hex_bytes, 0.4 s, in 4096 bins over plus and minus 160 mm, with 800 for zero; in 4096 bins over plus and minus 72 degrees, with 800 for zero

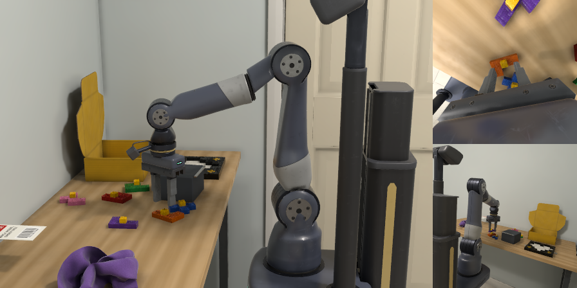R -139 530 1456, 0 100 0, -78 0 63, 40. Base. Camera 585, 0 26 97, 100 1 0

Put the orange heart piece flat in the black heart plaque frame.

808801894800800800B93800800800
